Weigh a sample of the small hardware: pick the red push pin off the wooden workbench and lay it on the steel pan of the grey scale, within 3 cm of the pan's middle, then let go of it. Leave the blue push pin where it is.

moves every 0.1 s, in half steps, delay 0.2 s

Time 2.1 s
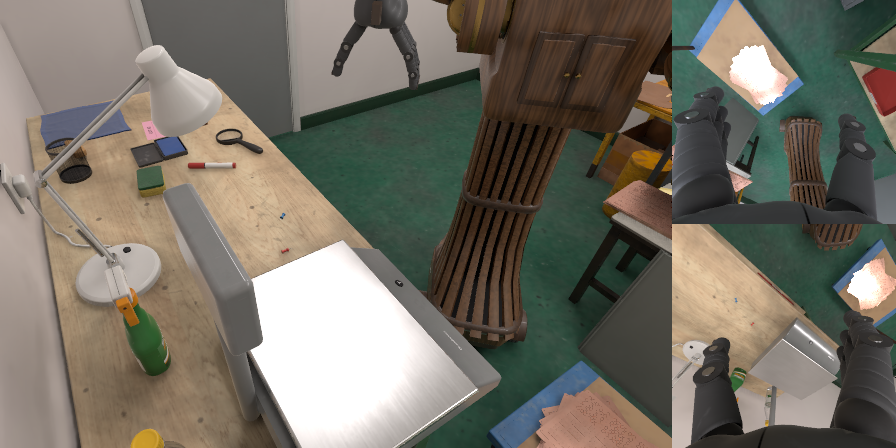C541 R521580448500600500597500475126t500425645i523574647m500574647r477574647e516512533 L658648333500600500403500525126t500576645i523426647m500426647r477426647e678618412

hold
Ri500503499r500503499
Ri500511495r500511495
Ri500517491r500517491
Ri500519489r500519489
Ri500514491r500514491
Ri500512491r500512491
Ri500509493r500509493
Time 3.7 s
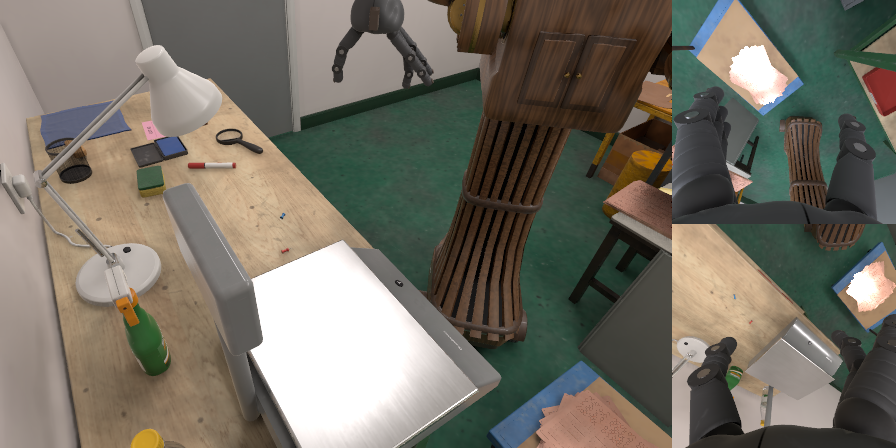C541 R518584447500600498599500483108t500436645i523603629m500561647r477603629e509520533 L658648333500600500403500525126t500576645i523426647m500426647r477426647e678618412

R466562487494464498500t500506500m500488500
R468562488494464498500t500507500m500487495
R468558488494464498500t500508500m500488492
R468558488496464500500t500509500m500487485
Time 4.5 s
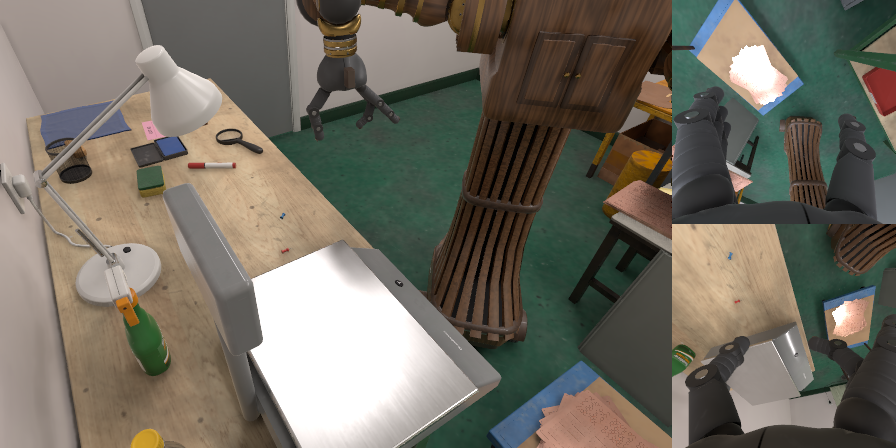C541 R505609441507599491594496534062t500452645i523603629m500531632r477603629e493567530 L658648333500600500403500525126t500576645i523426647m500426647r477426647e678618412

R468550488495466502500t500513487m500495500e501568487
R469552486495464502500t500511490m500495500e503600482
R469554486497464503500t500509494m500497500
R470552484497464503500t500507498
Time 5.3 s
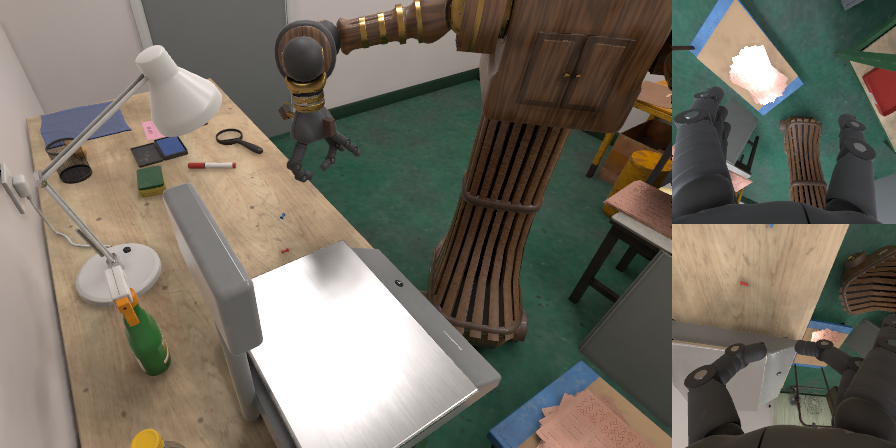C541 R491632435510599491563501578027t500474629i523603629m500519631r477603629e496597522 L658648333500600500403500525126t500576645i523426647m500426647r477426647e678618412

R475548486498464506500t500500499i500499500m500498499r500499500
R477546487498464506500t500504498i500497503m500493497r500497503
R479544488500462506500t500501500i500501499m500501500r500501499
R481542488500462506500t500503500m500503501
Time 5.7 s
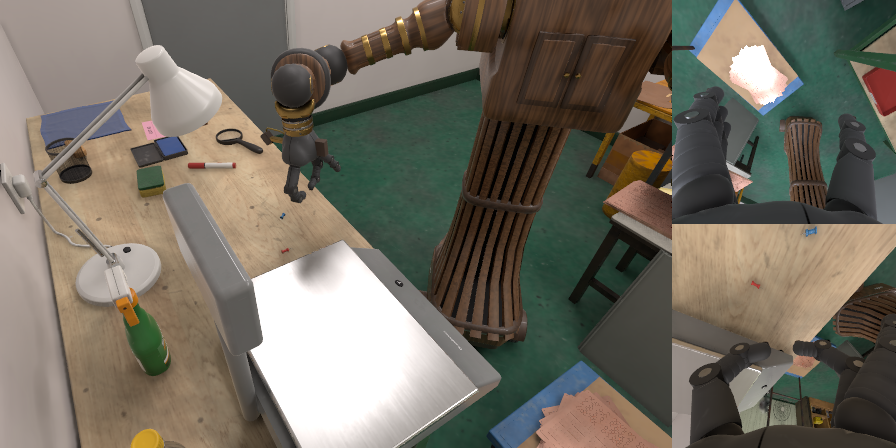C541 R486643432509599492539504592023t500477629i523601630m500517630r477601630e500609517 L658648333500600500403500525126t500576645i523426647m500426647r477426647e678618412

R482542487500464506500t500501501
R482542487502464507500i500504497r500504497
R483540489502464507500i500504496r500504496
R485538490502464507500
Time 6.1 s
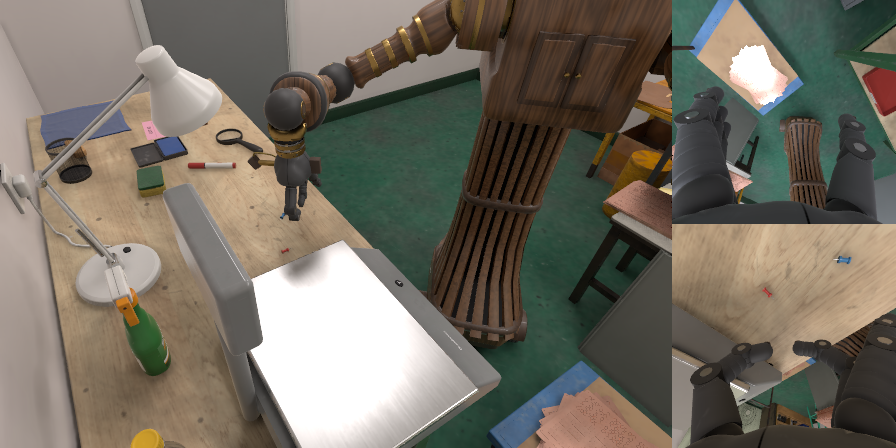C541 R481653429507600494512505599021t500479629i523599632m500518630r477599632e505617510 L658648333500600500403500525126t500576645i523426647m500426647r477426647e678618412

R485536490502464507500i500501499r500501499
R487534489504464506500
R487534489504464506500
R489532489504464506500
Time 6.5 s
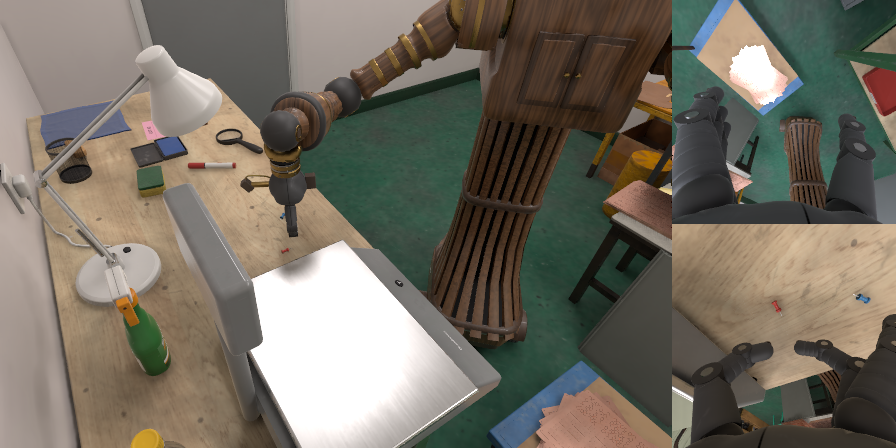C541 R477661427503600497484503599022t500479629i523603629m500519630r477603629e509622504 L658648333500600500403500525126t500576645i523426647m500426647r477426647e678618412

R490530492504466506500
R492524493504470506500
R491518495505476504500
R495516496503480503500
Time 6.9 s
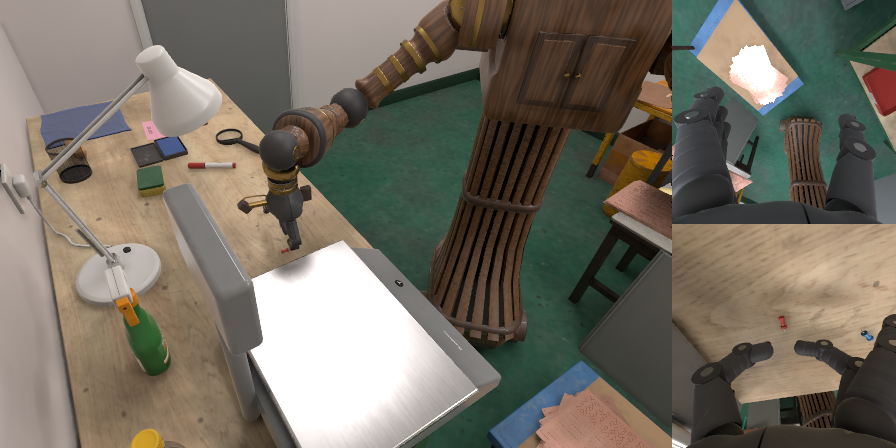C541 R475669424499600502456498590022t500479629i523603629m500519630r477603629e513626499 L658648333500600500403500525126t500576645i523426647m500426647r477426647e678618412

R497512497503484503500
R497508497502488501500
R499504497502492501500
R498502499
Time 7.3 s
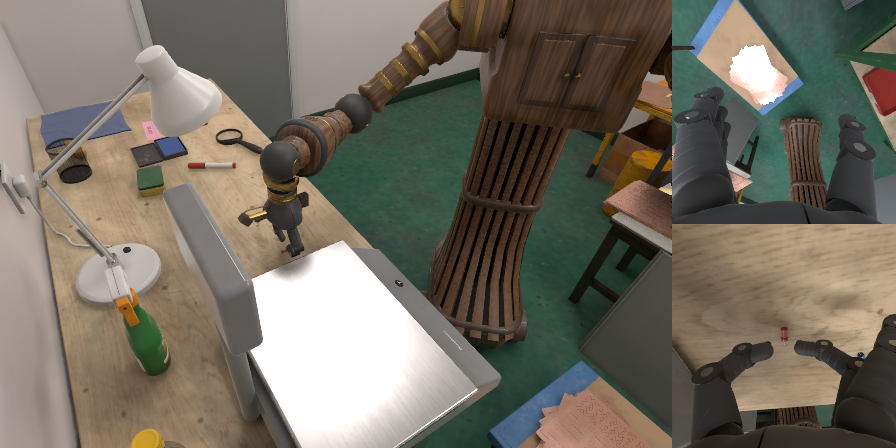C541 R474672424498600504446495584022t500479629i523603629m500519630r477603629e515627496 L658648333500600500403500525126t500576645i523426647m500426647r477426647e678618412

hold
hold
hold
R499502502
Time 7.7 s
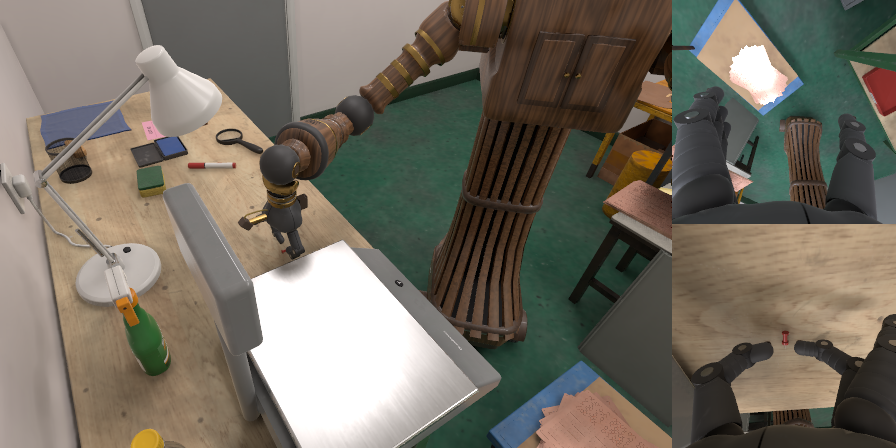C541 R473672423497600505444494583022t500479629i523603629m500519630r477603629e515627495 L658648333500600500403500525126t500576645i523426647m500426647r477426647e678618412

R499506504
R497508503
R497510503
R499508502
R499508502
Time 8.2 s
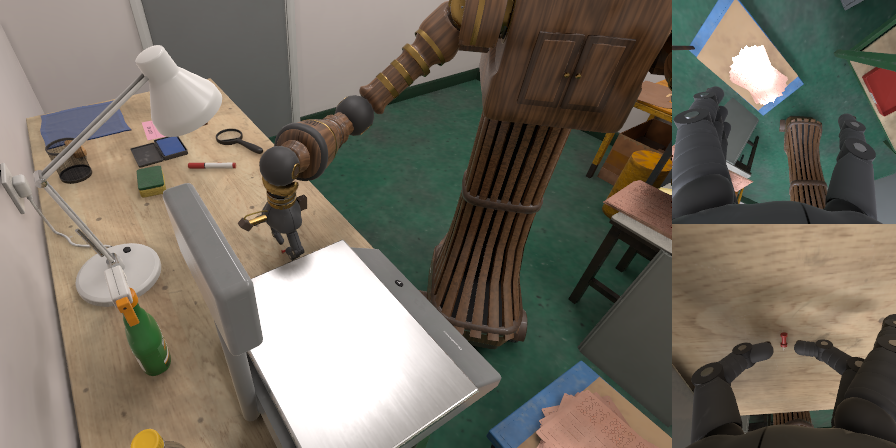C541 R473674424497600505444494583022t500479629i523603629m500519630r477603629e515628496 L658648333500600500403500525126t500576645i523426647m500426647r477426647e678618412

R500506500
R500506500
R500504500
R502504501
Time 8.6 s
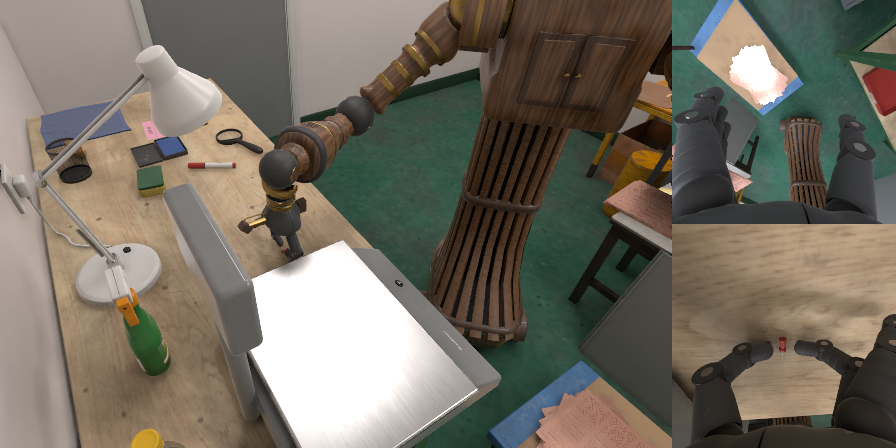C541 R473675424497600505444494583022t500479629i523603629m500519630r477603629e515628496 L658648333500600500403500525126t500576645i523426647m500426647r477426647e678618412

R502506501
R500506500
R499508502
R499508502t500500501
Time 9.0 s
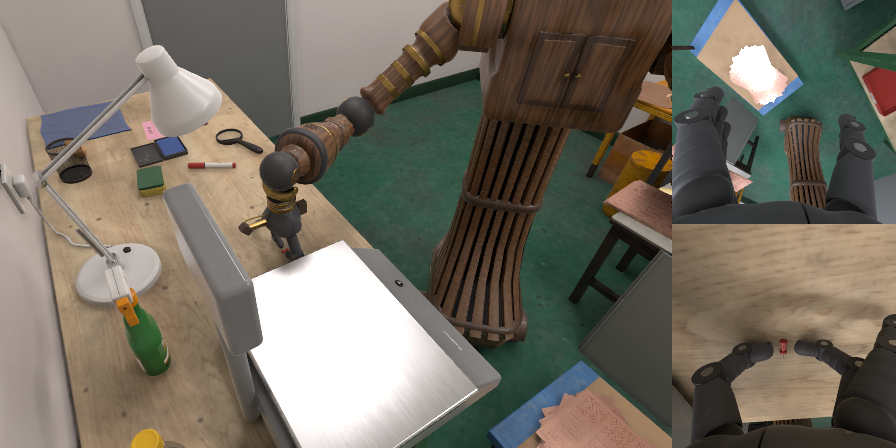C541 R473676424497600505444495583021t500480628i523603629m500519630r477603629e516628496 L658648333500600500403500525126t500576645i523426647m500426647r477426647e678618412

R498500499500500500500
R499500502
Rt500499502
hold
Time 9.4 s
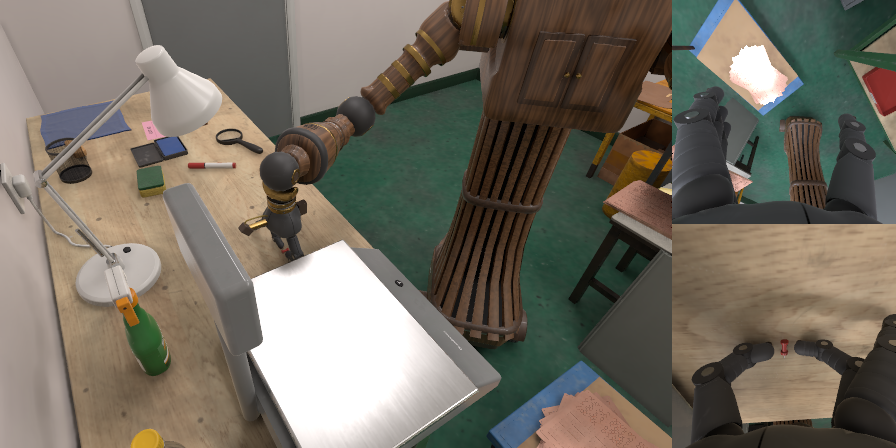C541 R473676424497600504444495583021t500480628i523603629m500519630r477603629e516628496 L658648333500600500403500525126t500576645i523426647m500426647r477426647e678618412

Rt500499502
hold
Rt500503501m500497500
Rt500504500m500495500
R499502502t500504500
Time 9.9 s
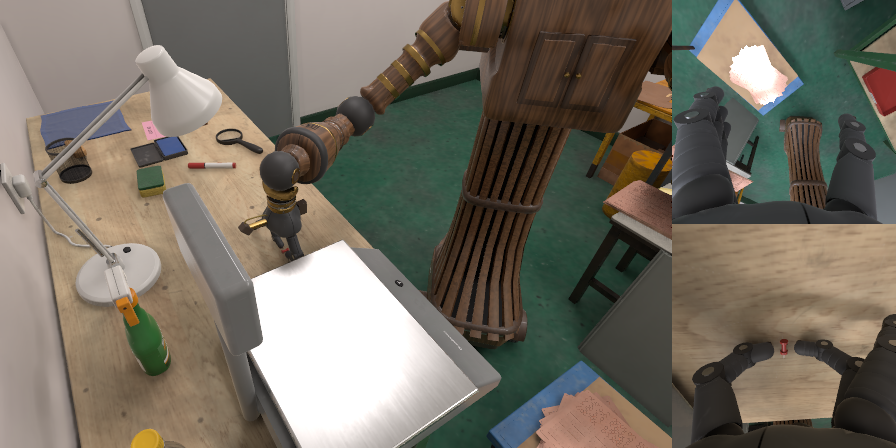C541 R473676424497600504444495583020t500480629i523603629m500518630r477603629e516628496 L658648333500600500403500525126t500576645i523426647m500426647r477426647e678618412

Rt500504500m500495500
Rm500495500
Rt500503500
Rt500503500m500495500
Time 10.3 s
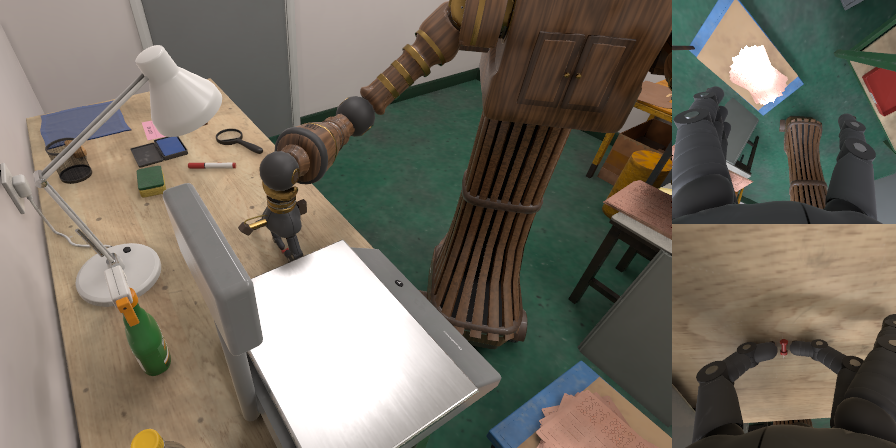C541 R473676424497600504444495583010t500485629i523603629m500512630r477603629e516628496 L658648333500600500403500525126t500576645i523426647m500426647r477426647e678618412

Rt500503500m500495500
Rt500504500m500495500
Rt500499500m500499500
Rt500501499i500498502m500497498r500498502
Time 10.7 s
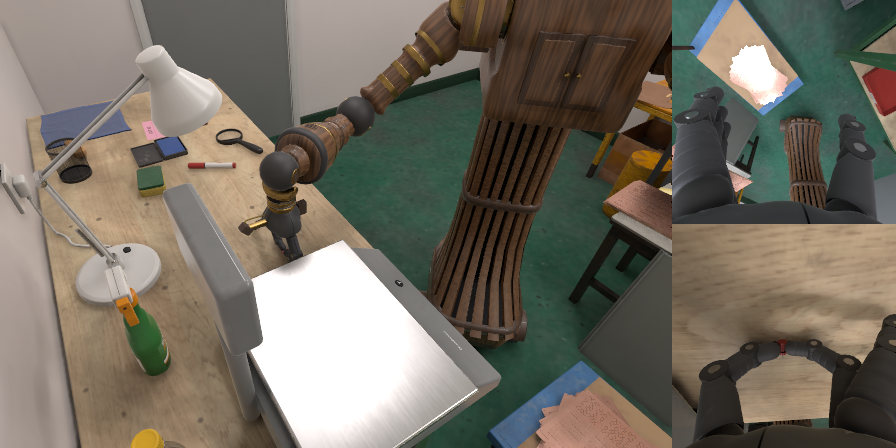C541 R473676424497600504444495583003t500487629i523603629m500508631r477603629e516628496 L658648333500600500403500525126t500576645i523426647m500426647r477426647e678618412

Rt500502498i500494505m500496496r500494505
R500500500m500496497
Rt500503499i500494505m500495498r500494505
Ri500494505m500496499r500494505
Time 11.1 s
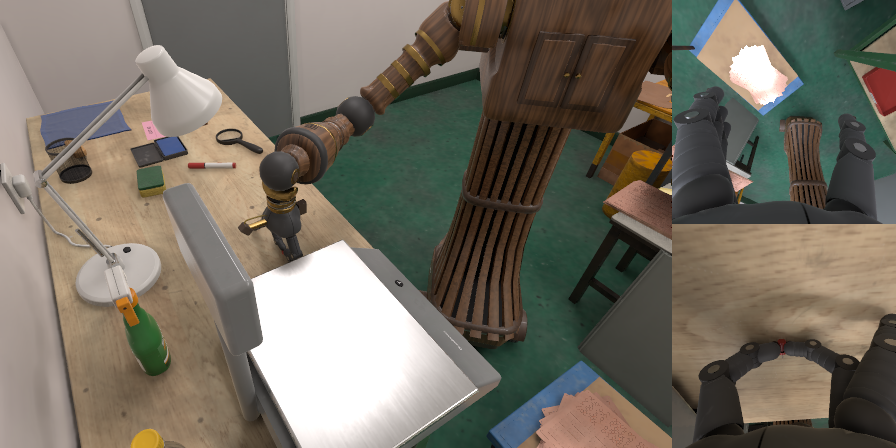C541 R473676424497600504444495583002t500487628i523598633m500507629r477598633e516628496 L658648333500600500403500525126t500576645i523426647m500426647r477426647e678618412

Ri500494505r500494505
Ri500494504r500494504
R500498500i500497502r500497502
R500494500
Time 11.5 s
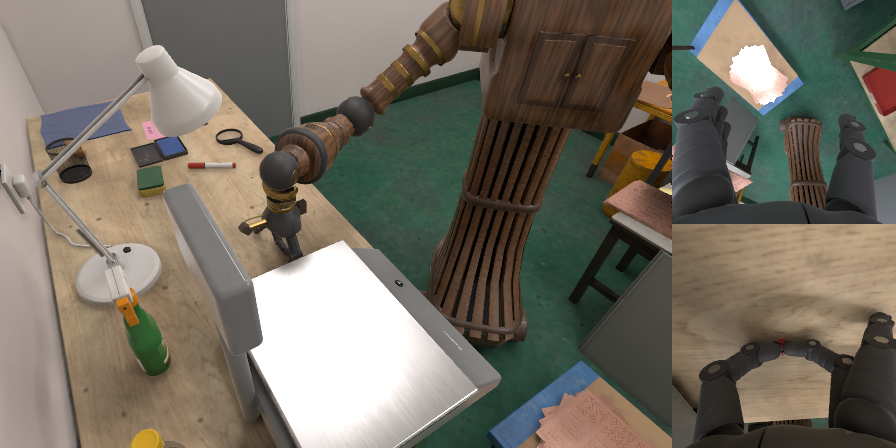C541 R473676424497600504444495583002t500488628i523593637m500507630r477593637e516628496 L658648333500600500403500525126t500576645i523426647m500426647r477426647e678618412

R500488500t500503499i500496502m500495498r500496502
R500480500
R502474501i500496502r500496502
R501470503i500495503m500495497r500495503
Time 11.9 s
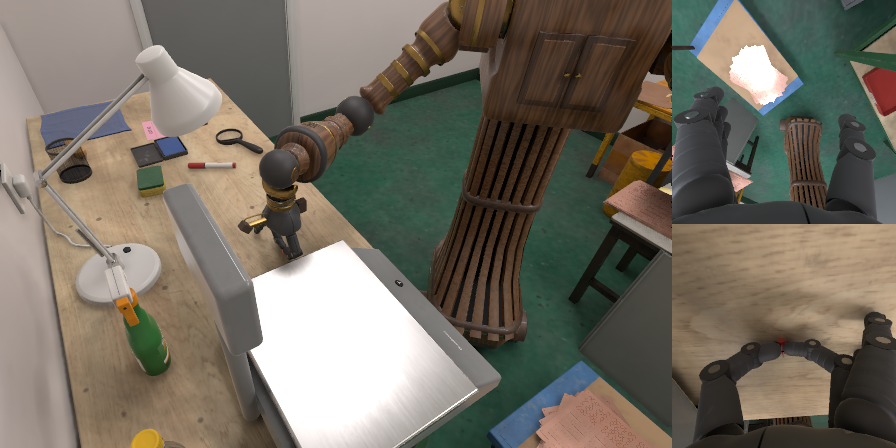C541 R473674424497600504444495583002t500488629i523589640m500507631r477589640e515628496 L658648333500600500403500525126t500576645i523426647m500426647r477426647e678618412

R499470502i500494503r500494503
R498480499
hold
hold
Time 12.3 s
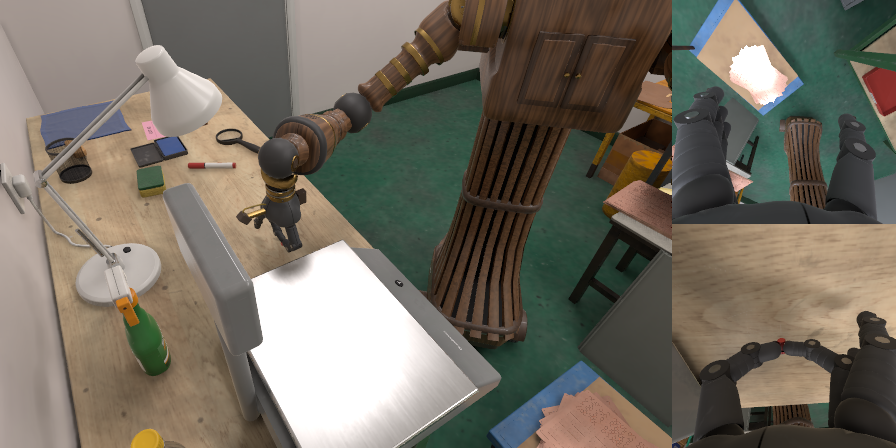C541 R473668424497600504444495583002t500488629i523583643m500507631r477583643e513626496 L658648333500600500403500525126t500576645i523426647m500426647r477426647e678618412

hold
R499486497498494499500
R495472492496490500500
R493458485493486502500
R493448478491480501500
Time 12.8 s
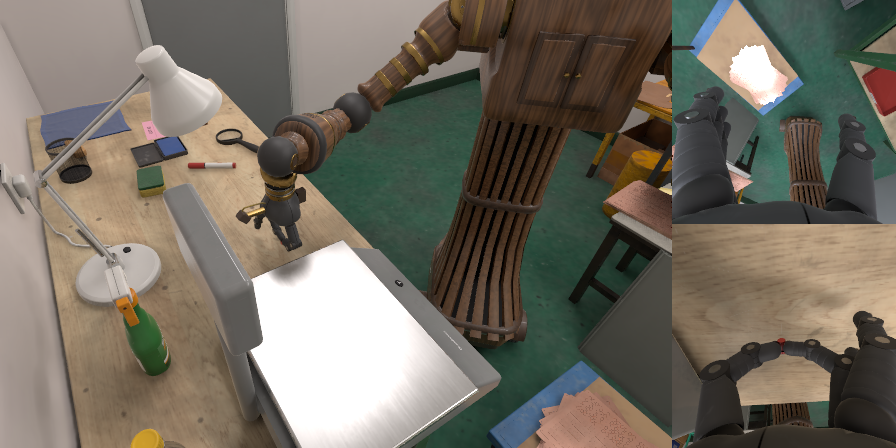C541 R472666423497600503442496581002t500488629i523582643m500507631r477582643e513625496 L658648333500600500403500525126t500576645i523426647m500426647r477426647e678618412

R494438466487474501500
R500434455484472503500
R507436447483470504500
R514444441485468507500
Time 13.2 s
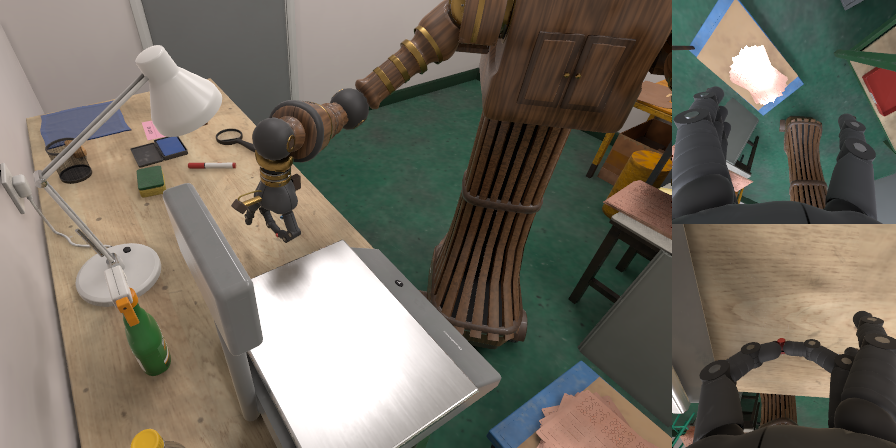C541 R471655417496600494429501571002t500488629i523582643m500507631r477582643e511621492 L658648333500600500403500525126t500576645i523426647m500426647r477426647e678618412

R519452434485470507500
R524458430485470507500
R528466427484470509500
R533474425486470510500
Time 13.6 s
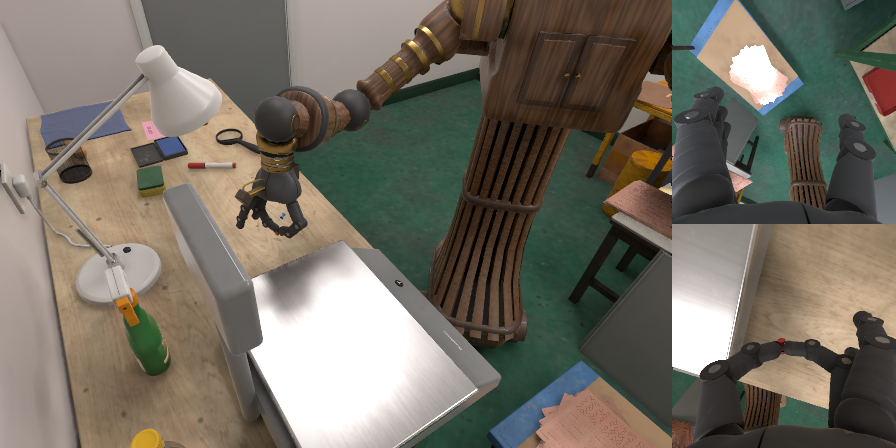C541 R475642401494598480413505549002t500488629i523582643m500507631r477582643e513619483 L658648333500600500403500525126t500576645i523426647m500426647r477426647e678618412

R535480424485470511500
R538484422485472511500
R539492425485472511500
R539496425484472513500
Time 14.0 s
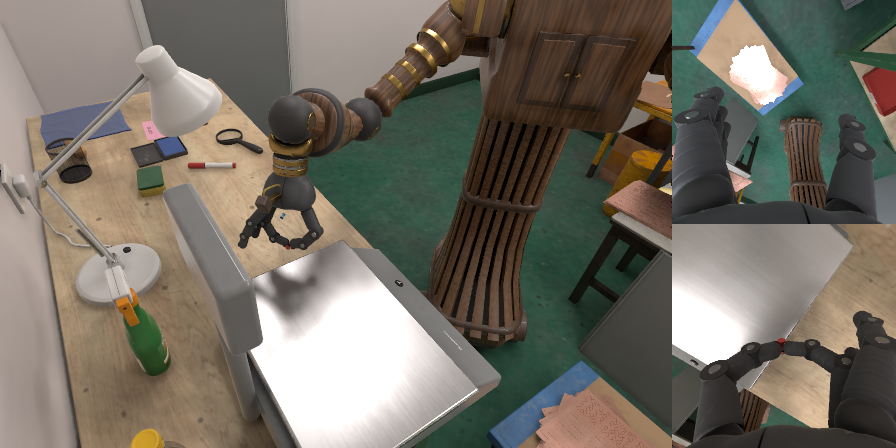C541 R481638386493595470405502530002t500488629i523582643m500507631r477582643e520620472 L658648333500600500403500525126t500576645i523426647m500426647r477426647e678618412

R539504425486472514500
R539508425485472516500
R539514431485472516500
R534518438485474516500
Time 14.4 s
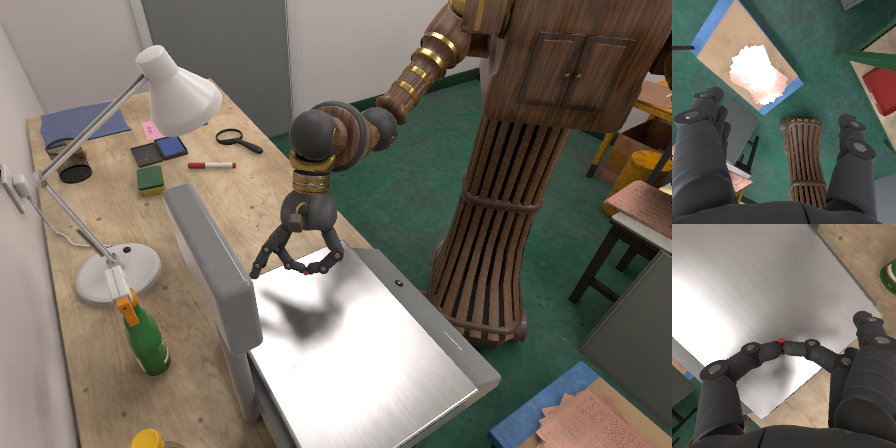C541 R490638369491590458401495509002t500488629i523582643m500507631r477582643e529621463 L658648333500600500403500525126t500576645i523426647m500426647r477426647e678618412

R529518447488478515500
R525518456489480513500
R519516467489484511500
R513516477492488510500
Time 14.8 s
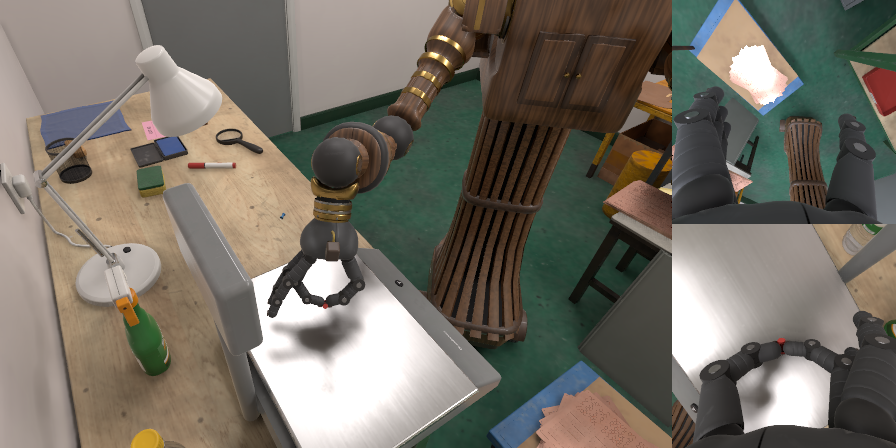C541 R497641355490585448402483492002t500488629i523582643m500507631r477582643e535623459 L658648333500600500403500525126t500576645i523426647m500426647r477426647e678618412

R510512485495490509500
R506510489496494505500
hold
hold
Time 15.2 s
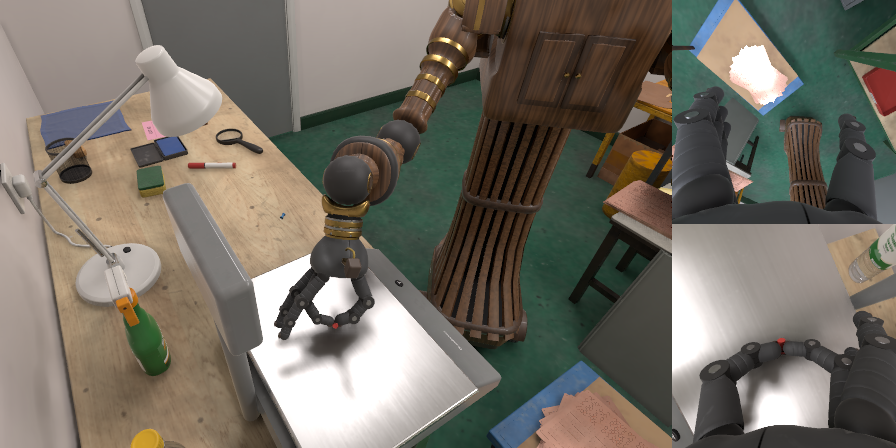C541 R499645350489581443404476484002t500488629i523582643m500507631r477582643e538625458 L658648333500600500403500525126t500576645i523426647m500426647r477426647e678618412

hold
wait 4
R500500500
R500506500
R502510501
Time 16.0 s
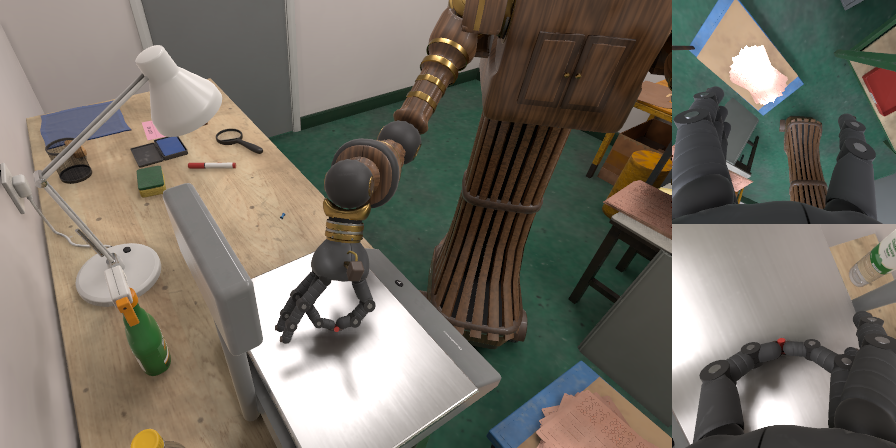C541 R499645350489581442404476484002t500488629i523582643m500507631r477582643e538625458 L658648333500600500403500525126t500576645i523426647m500426647r477426647e678618412

R501510503
R499508502
R500506500
R500506500
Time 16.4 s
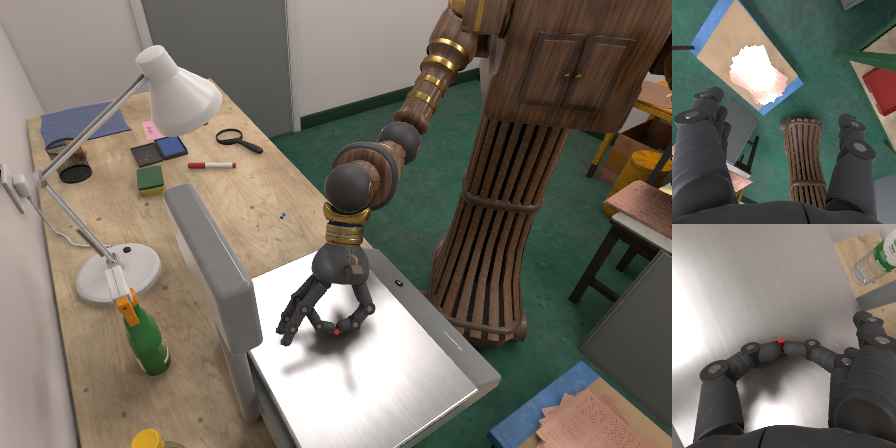C541 R500648350489581442404476484002t500488629i523582643m500507631r477582643e538626459 L658648333500600500403500525126t500576645i523426647m500426647r477426647e678618412

R500504500
R500504500
R502506501
R502506501
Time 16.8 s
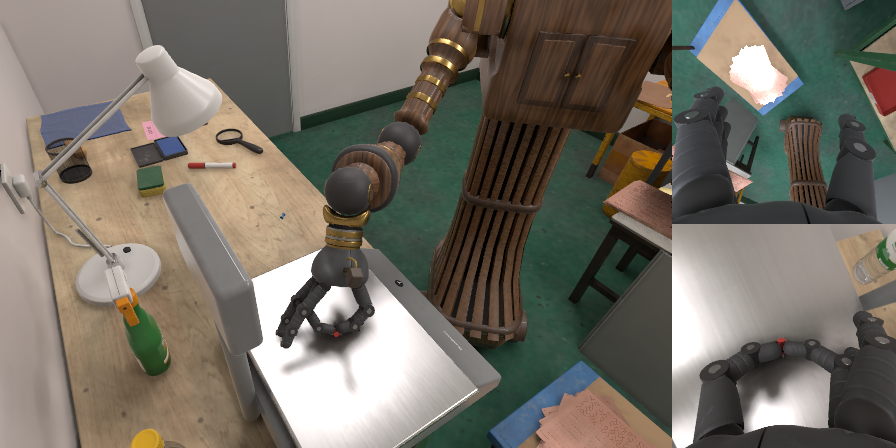C541 R499649350489581442404476484002t500488629i523582643m500507631r477582643e538626459 L658648333500600500403500525126t500576645i523426647m500426647r477426647e678618412

R499508502
R500500500
hold
hold
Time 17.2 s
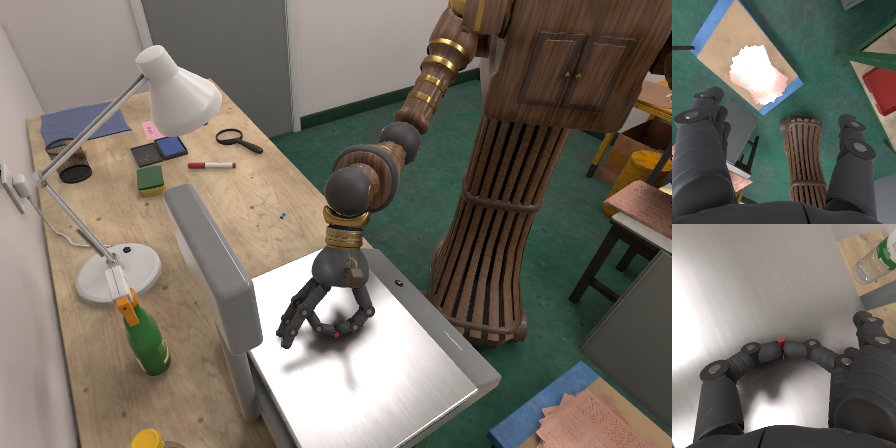C541 R500649350489581442404476484002t500488629i523582643m500507631r477582643e538626459 L658648333500600500403500525126t500576645i523426647m500426647r477426647e678618412

hold
hold
hold
hold
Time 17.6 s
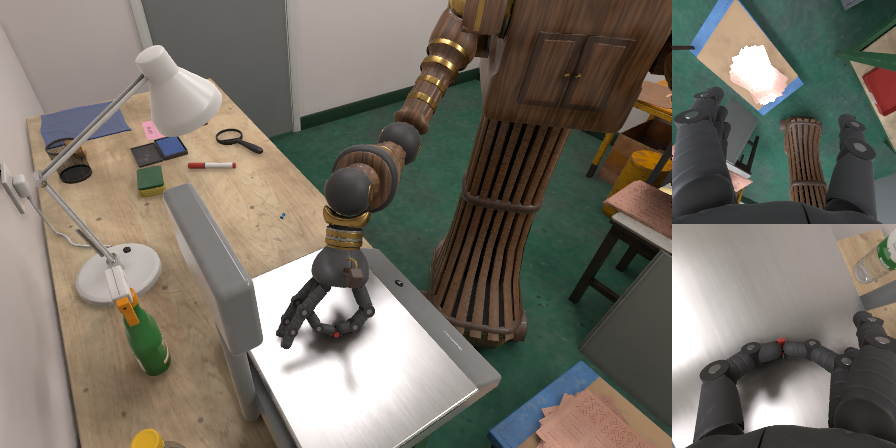C541 R500649350489581443404476484002t500488629i523582643m500507631r477582643e538626459 L658648333500600500403500525126t500576645i523426647m500426647r477426647e678618412

R500498500t500501500m500497499
Rt500499500m500501500
R500496500t500498500m500502500
R499494502t500497500m500503500
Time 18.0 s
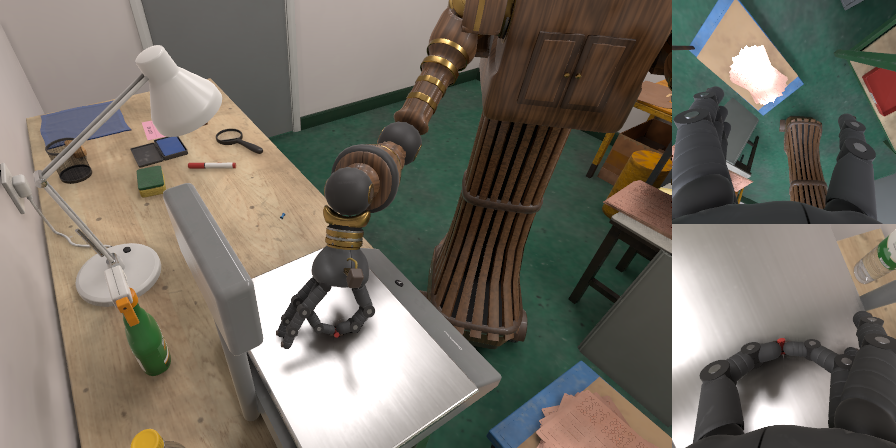C541 R500649350489581443404476484002t500487629i523582643m500507631r477582643e538626459 L658648333500600500403500525126t500576645i523426647m500426647r477426647e678618412

R499492502t500496500m500504500
R499490502t500492500i500510494m500511500r500510494
R501482503t500494500i500515491r500515491
R504474506i500516490m500507500r500516490
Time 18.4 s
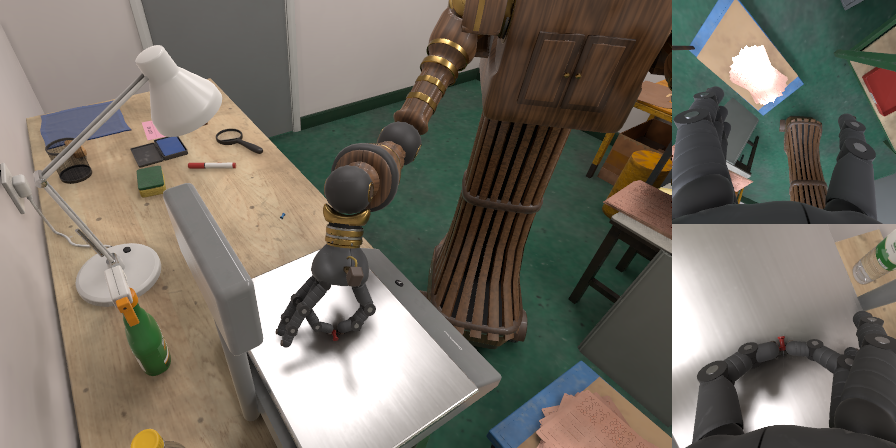C541 R499647350489581442404476484011t500484629i523583642m500512631r477583642e538626459 L658648333500600500403500525126t500576645i523426647m500426647r477426647e678618412

R508462514i500512491r500512491
R510448523i500507494r500507494
R516438536
R523434545500498500500i500503498r500503498
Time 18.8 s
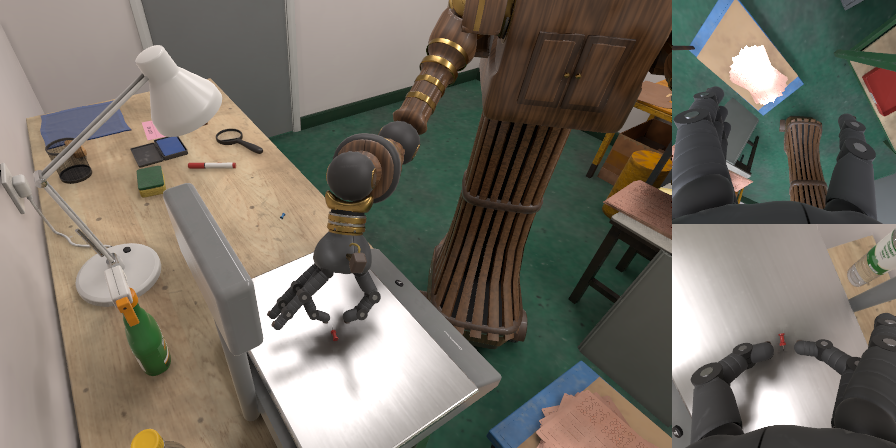C541 R501639353489581442404476484022t500479629i523600632m500519631r477599632e537626460 L658648333500600500403500525126t500576645i523426647m500426647r477426647e678618412

R525442548
R522452545
R517468534
R510480523
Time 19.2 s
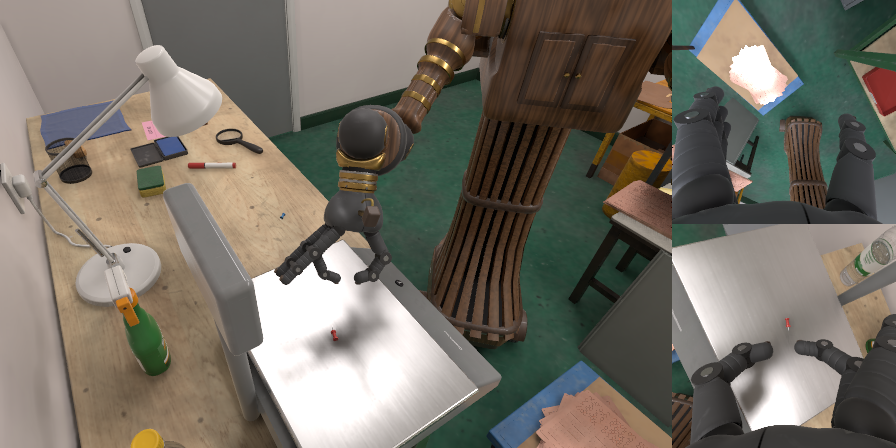C541 R506627363489581442405475483022t500479629i523603629m500519631r477603629e534627464 L658648333500600500403500525126t500576645i523426647m500426647r477426647e678618412

R505490510
hold
R502500501500500500500
hold
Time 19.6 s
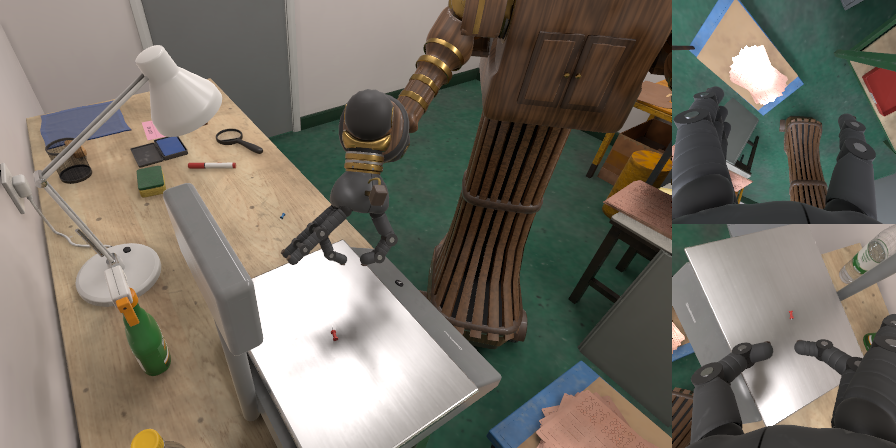C541 R507624366489581442405475483022t500479629i523602629m500519631r477602629e533628465 L658648333500600500403500525126t500576645i523426647m500426647r477426647e678618412

hold
hold
hold
hold
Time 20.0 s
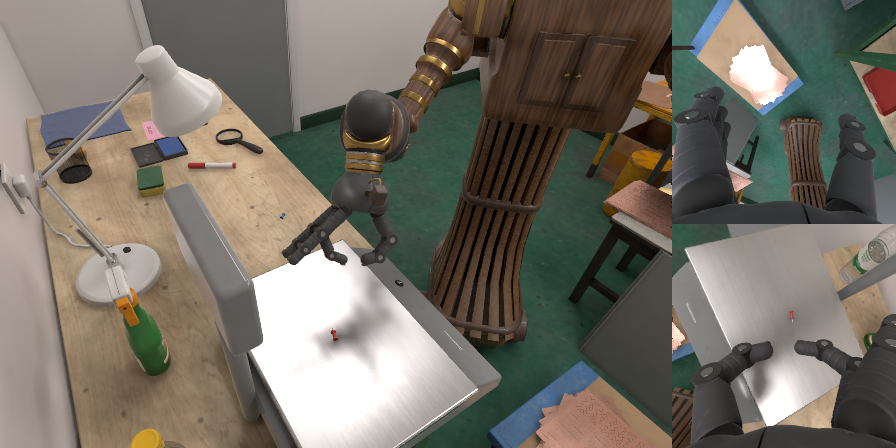C541 R507624366489581442405475483022t500479629i523602629m500519631r477602629e533628466 L658648333500600500403500525126t500576645i523426647m500426647r477426647e678618412

hold
hold
hold
hold
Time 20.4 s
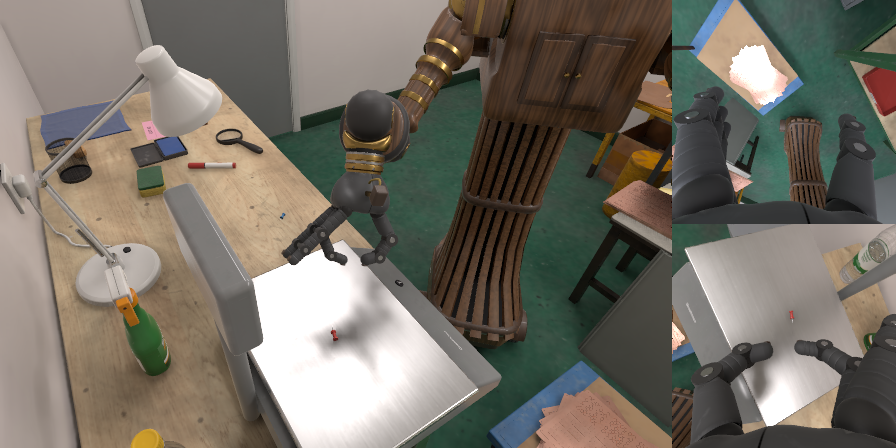C541 R507624366489581442405475483022t500479629i523602629m500519631r477602629e533628466 L658648333500600500403500525126t500576645i523426647m500426647r477426647e678618412

hold
hold
hold
hold
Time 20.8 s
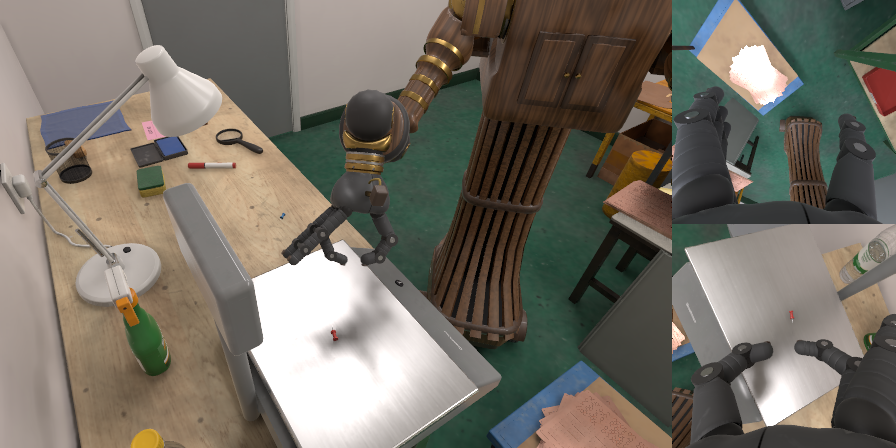C541 R507624366489581442405475483022t500479629i523602629m500519631r477602629e533628466 L658648333500600500403500525126t500576645i523426647m500426647r477426647e678618412

done
